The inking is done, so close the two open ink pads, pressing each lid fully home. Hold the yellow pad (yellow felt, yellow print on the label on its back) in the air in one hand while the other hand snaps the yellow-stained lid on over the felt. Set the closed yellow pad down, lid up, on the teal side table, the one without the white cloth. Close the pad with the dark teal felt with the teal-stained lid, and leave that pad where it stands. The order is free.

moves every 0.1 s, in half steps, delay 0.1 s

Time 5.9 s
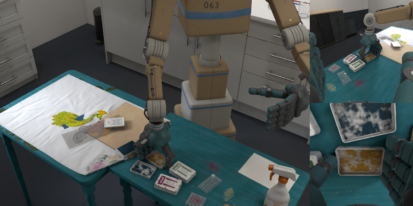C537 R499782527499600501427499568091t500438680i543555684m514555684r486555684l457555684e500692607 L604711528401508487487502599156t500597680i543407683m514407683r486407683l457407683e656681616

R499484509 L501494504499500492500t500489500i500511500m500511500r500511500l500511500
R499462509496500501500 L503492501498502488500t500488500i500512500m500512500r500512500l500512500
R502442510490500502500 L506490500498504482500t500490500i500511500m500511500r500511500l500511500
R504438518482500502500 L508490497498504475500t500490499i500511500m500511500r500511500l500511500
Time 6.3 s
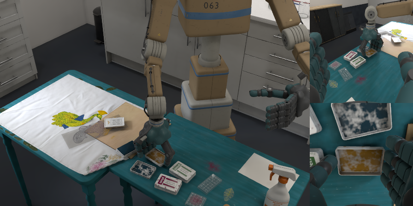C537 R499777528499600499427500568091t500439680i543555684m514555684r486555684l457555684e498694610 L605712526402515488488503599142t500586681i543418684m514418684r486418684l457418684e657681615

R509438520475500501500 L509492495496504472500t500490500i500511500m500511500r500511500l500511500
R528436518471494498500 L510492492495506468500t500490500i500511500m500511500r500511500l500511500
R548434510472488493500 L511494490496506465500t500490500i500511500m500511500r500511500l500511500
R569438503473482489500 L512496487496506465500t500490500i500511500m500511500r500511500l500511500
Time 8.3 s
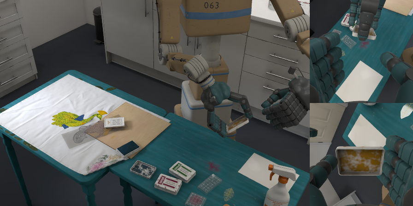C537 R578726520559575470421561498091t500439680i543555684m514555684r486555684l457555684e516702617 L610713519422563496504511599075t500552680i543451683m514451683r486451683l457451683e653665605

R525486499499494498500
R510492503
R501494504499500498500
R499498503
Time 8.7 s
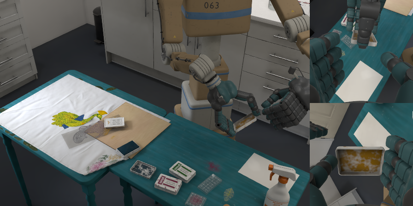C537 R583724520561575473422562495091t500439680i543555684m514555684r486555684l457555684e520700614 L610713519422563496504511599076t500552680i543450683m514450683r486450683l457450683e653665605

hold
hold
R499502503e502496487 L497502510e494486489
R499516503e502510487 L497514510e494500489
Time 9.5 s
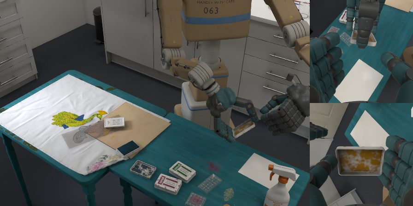C537 R583734520561574473422562496091t500439680i543555684m514555684r486555684l457555684e520707614 L610722519422563496504511599076t500553680i543450683m514450684r486450684l457450684e653672605

R501536504e503534490 L499534509e494522489
R501536502e502534489 L499534509e494524489
R499536503e502534487 L499536509e496526489
R499532503e500534487 L497532510e497528491
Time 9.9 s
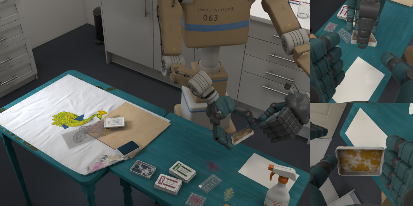C537 R583743520561574473422563495091t500439680i543555684m514555684r486555684l457555684e520716614 L610731519422563496504511599076t500553680i543450683m514450684r486450684l457450684e653681605

R499518503e501526485 L497518510e497524492
L499502509
hold
hold
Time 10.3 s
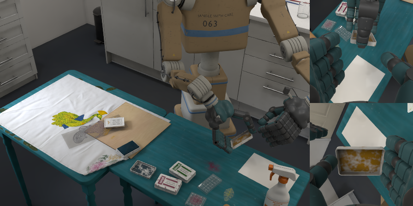C537 R583747520561574473422563496091t500439680i543555684m514555684r486555684l457555684e519723614 L610735519422563496504511599076t500553680i543450684m514450684r486450684l457450684e654690606

hold
hold
L490502508
L482506509499500498500
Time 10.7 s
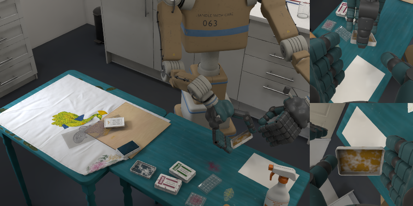C537 R583747520561574473422563496091t500439680i543555684m514555684r486555684l457555684e520723614 L610735519422563496504511599076t500553680i543450684m514450684r486450684l457450684e654689605

L468516512
L455526512497498499500
L448534510497498499500
L447534506
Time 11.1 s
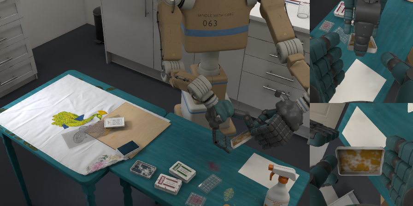C537 R583747520561574473422563495091t500439680i543555684m514555684r486555684l457555684e520723614 L602740520423563495504512599076t500553680i543450684m514450684r486450684l457450684e650694607

L450534503
L455530504
L469522507
L482510509
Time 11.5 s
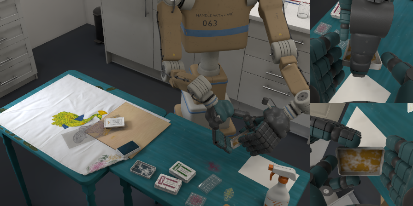C537 R583747520561574473422563496091t500439680i543555684m514555684r486555684l457555684e520723614 L592748519423563495504512599076t500553680i543450684m514450684r486450684l457450684e643694606

L492500507
hold
L501494508
Lt500497500i500503500m500503500r500503500l500503500
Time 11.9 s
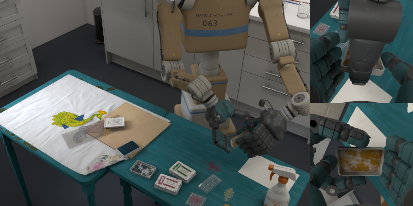C537 R583747520561574473422563495091t500439680i543555684m514555684r486555684l457555684e520723614 L590750519423563495504513599076t500553680i543450684m514450684r486450684l457450684e641693605

Lt500492500i500508500m500508500r500508500l500508500
Lt500488500i500512500m500512500r500512500l500512500
Lt500488500i500512500m500512500r500512500l500512500
Lt500493500i500512500m500512500r500512500l500512500
L500494511t500493498i500501499m500501499r500501499l500501499
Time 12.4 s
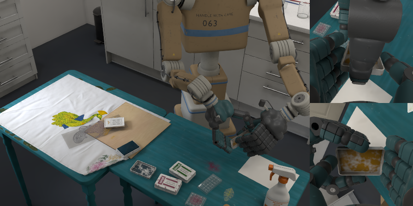C537 R583747520561574473422563496091t500439680i543555684m514555684r486555684l457555684e519723614 L590750519423563495504513599060t500546681i543460684m514460684r486460684l457460684e641693605

Lt500483496i500504498m500503498r500504498l500504498
Lt500475494i500507498m500506498r500507498l500507498
Lm500508498
Lt500476494i500510498m500511498r500510498l500510498
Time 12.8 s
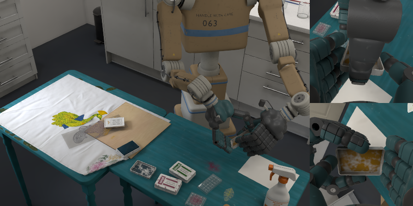C537 R583747520561574473422563496091t500439680i543555684m514555684r486555684l457555684e520723614 L590750519423563495503512599058t500544680i543460683m514460683r486460683l457460683e642694606

hold
Lt500477495
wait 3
Rt500505501i500498500m500498500r500498500l500498500
Rt500501500i500501500m500501500r500501500l500501500
Rt500499500
Rt500498500i500502500m500502500r500502500l500502500
Rt500498500i500502500m500502500r500502500l500502500
Rt500497500i500503500m500503500r500503500l500503500
Rt500495500i500506500m500506500r500506500l500506500
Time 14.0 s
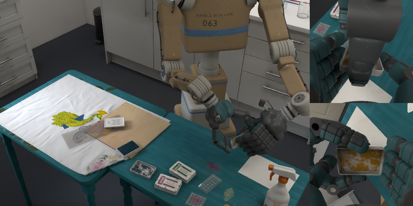C537 R583747520561574473422563496096t500436680i543558684m514558684r486558684l457558684e519723614 L590750519423563495503513599058t500544680i543460683m514460683r486460683l457460683e642694606

hold
Rt500498500
Rt500500501
Rt500501500
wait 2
R496490506t500497500i500503500m500503500r500503500l500503500
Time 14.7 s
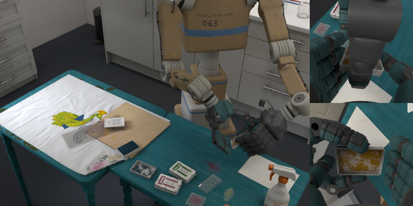C537 R583747520561574473422563495103t500434680i543562684m514562684r486562684l457562684e520723614 L590750519423563495504513599058t500544680i543460683m514460683r486460683l457460683e642693606

R488480509t500497500
R475466513i500503500m500503500r500503500l500503500
R463454520
R446442528499500503500
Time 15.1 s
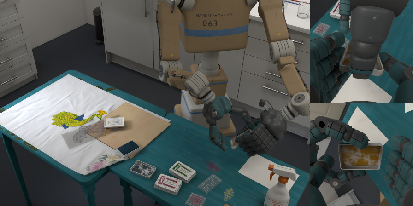C537 R579742522561574473422563496107t500432680i543565684m514565684r486565684l457565684e517723614 L590750519423563495504513599058t500544680i543460683m514460683r486460683l457460683e642693606

R434440534497500503500
R423458545492500507500
R413484553486500514500
R410500556483500517500
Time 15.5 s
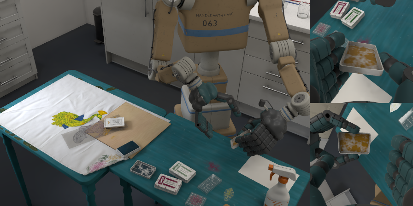C537 R563732529557575468419559493108t500432680i543565684m514565684r486565684l457565684e504724616 L590750519423563495504512599058t500544680i543460683m514460683r486460683l457460683e642693606

R410506558483500519500
R410510558484502521500
R411512555487504522500
R411512555487504524500
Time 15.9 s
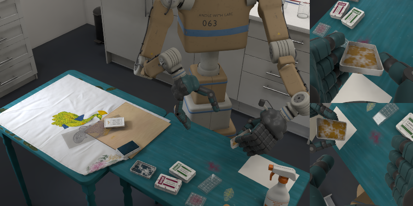C537 R543734541546578458411545488108t500432680i543565684m514565684r486565684l457565684e487728630 L590750519423563495504513599058t500544680i543460683m514460683r486460683l457460683e642693605

R411512555487504524500
R412516557492504524500
R411516555494504525500
R413518553495506527500
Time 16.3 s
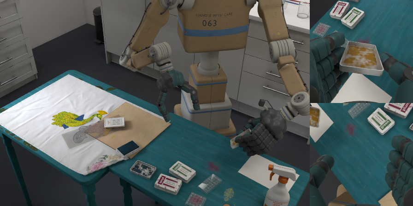C537 R523738553530581450405527487108t500432680i543565684m514565684r486565684l457565684e469725646 L590750519423563495504512599058t500544680i543460683m514460683r486460683l457460683e642693605

R413520555497506527500
R415520554501506527500
R415520552503506526500
R413524553506506528500
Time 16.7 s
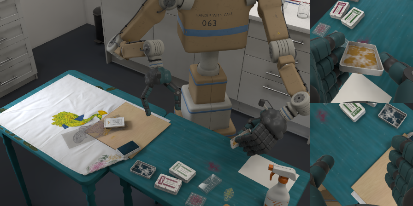C537 R504742565511585448401507491108t500432680i543565684m514565684r486565684l457565684e453716661 L590750519423563495504512599058t500544680i543460683m514460683r486460683l457460683e642693605

R413526553509504526500
R415526552511504524500
R415526552513504523500
R415528552514504522500
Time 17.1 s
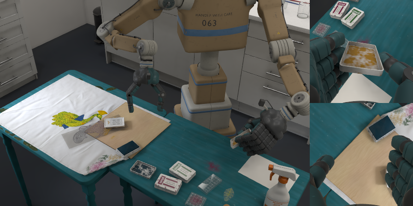C537 R484749576493588454401489494108t500432680i543565684m514565684r486565684l457565684e441701671 L590750519423563495504512599058t500544680i543460683m514460683r486460683l457460683e642693605

R416528549514504521500
R416528549515502518500
R420526548514502516500
R432522541514502514500
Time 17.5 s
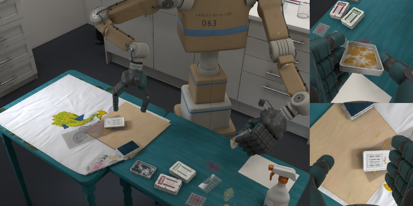C537 R465756587480591464403476494108t500432680i543565684m514565684r486565684l457565684e433685677 L590750520423563495504513599058t500544680i543460683m514460683r486460683l457460683e642693605

R446516534510500511500
R462510524506500506500
R476506517505500502500
R489500510
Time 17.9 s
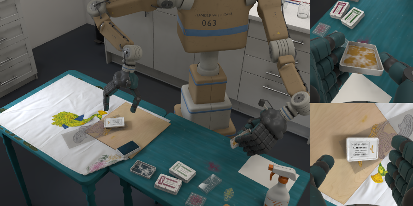C537 R454760593474592470405470492108t500432680i543565684m514565684r486565684l457565684e429674679 L590750520423564495504513599058t500544680i543460683m514460683r486460683l457460683e642693605

R496496506501500502500
hold
hold
R500496500502500499500
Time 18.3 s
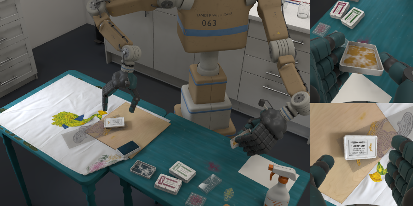C537 R453761593473592471405470492108t500432680i543565684m514565684r486565684l457565684e429673679 L590750519423564495504513599058t500544680i543460683m514460683r486460683l457460683e642693605

R497500497505502496500
R492508495511502490500
R488514490516502486500
R484520485521504482500
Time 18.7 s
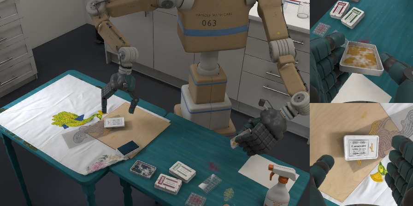C537 R452762592478595477404475491108t500432680i543565684m514565684r486565684l457565684e429673677 L590750520423564495504513599058t500544680i543460683m514460683r486460683l457460683e642693605

R482524481524504479500
R482524481522502479500
R486524484521502482500
R490530491515502488500
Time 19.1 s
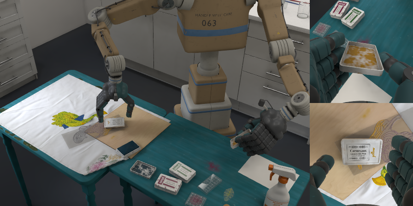C537 R448769588493600494401493491108t500432680i543566684m514566684r486566684l457566684e431682671 L590750519423564495503513599058t500544680i543460683m514460683r486460683l457460683e642693605

R496534495508502493500
R500530500 L503494508
R501520502
R501508502
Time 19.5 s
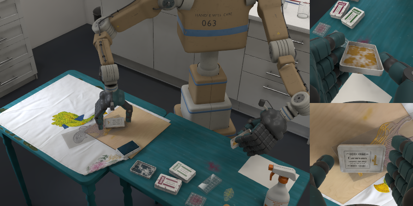C537 R447776587499600500400499491108t500432680i543566684m514566684r486566684l457566684e436693667 L590750519423564495503513599058t500544680i543460683m514460683r486460683l457460683e642693605

R501500502
hold
hold
R499498504501500502500t500503500i500498500m500498500r500498500l500498500
R498502507t500502500i500499500m500499500r500499500l500499500
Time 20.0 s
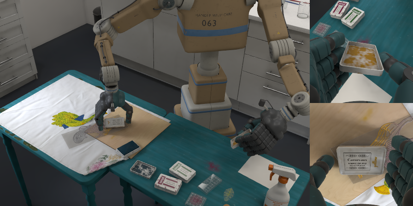C537 R447777586498600500400498491108t500432680i543566684m514566684r486566684l457566684e437695667 L590750519423564495504513599058t500544680i543460683m514460683r486460683l457460683e642692605

R500500506499500503500t500506500i500498500m500498500r500498500l500498500
Rt500505500i500496500m500496500r500496500l500496500
Rt500509500i500490500m500490500r500490500l500490500
Rt500512500i500488500m500488500r500488500l500488500
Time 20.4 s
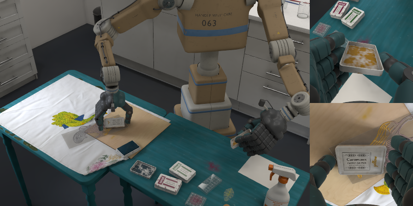C537 R447778587497600500400497491103t500435680i543564684m514564684r486564684l457564684e438696668 L590750519423564495504513599058t500544680i543460683m514460683r486460683l457460683e642692605

Rt500512500i500488500m500488500r500488500l500488500
Rt500501500i500495500m500501500r500501500l500495500
R501496502t500505500i500499500m500500499r500500499l500499500
Rt500510500i500498500m500499500r500499500l500498500
Rt500514500i500496500m500497500r500497500l500496500
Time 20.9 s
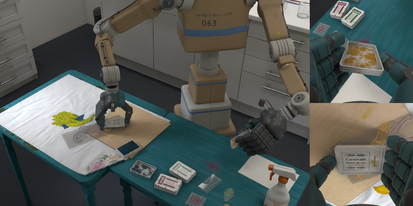C537 R447778587497600500400497491094t500437680i543557684m514557684r486557684l457557684e438696668 L590750519423564495504513599058t500544680i543460683m514460683r486460683l457460683e642692605

Rt500513500i500496500l500496500
Rm500495500r500495500
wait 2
R501486502
R501476504
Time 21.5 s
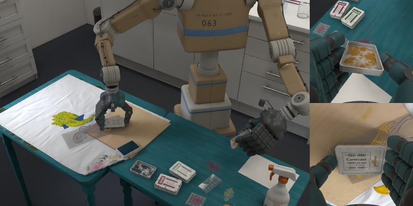C537 R447778587497600500400497491093t500439680i543557684m514557684r486557684l457557684e438696668 L590750519423564495504513599058t500544680i543460683m514460683r486460683l457460683e642692605

R505458507495500504500
R510444509490500508500
R519432512481500513500
R533430509474502516500
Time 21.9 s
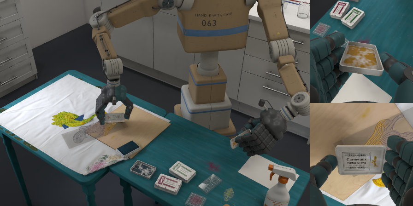C537 R448769588492600494401492492093t500439680i543557684m514557684r486557684l457557684e433687669 L590750519423563495504512599058t500544680i543460683m514460683r486460683l457460683e642692605

R556436495473502508500
R577444477476500498500
R583452464478500493500
R585458459481500488500
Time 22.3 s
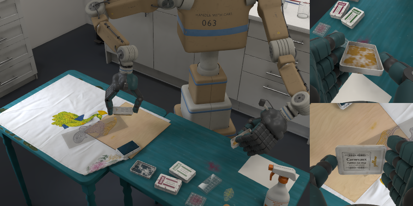C537 R462756584488596475401486495093t500439680i543557684m514557684r486557684l457557684e429673671 L590750519423563495504513599058t500544680i543460683m514460683r486460683l457460683e642692605

R585460459482498485500
R585460459481498483500
R586462461483498483500
R587464458484496480500
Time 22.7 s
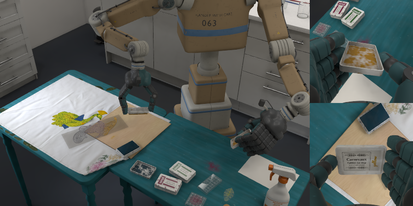C537 R480748574498593462400496496093t500439680i543557684m514557684r486557684l457557684e433685667 L590750519423564495504513599058t500544680i543460683m514460683r486460683l457460683e642692605

R586466456486496478500
R586466456487496477500
R587466458490496478500
R587468458492496477500
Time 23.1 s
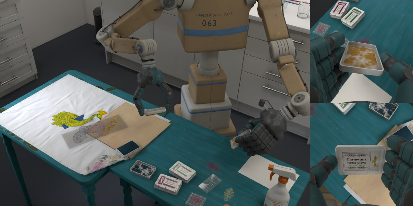C537 R499742564514588454401512493093t500439680i543557684m514557684r486557684l457557684e441701660 L590750519423564495503513599058t500544680i543460683m514460683r486460683l457460683e642693605

R588470456496494476500
R587472454498494475500
R587472454502496476500
R588474456505496477500
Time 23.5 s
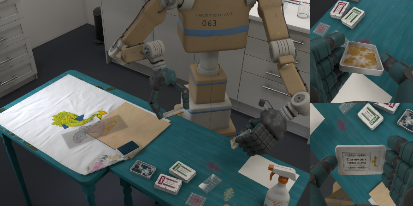C537 R519736553531583453405529489093t500439680i543557684m514557684r486557684l457557684e456716649 L590750519423564495503513599058t500544680i543460683m514460683r486460683l457460683e642693605

R588476456505496479500
R588478456508498480500
R589478453510498480500
R589478453512498481500
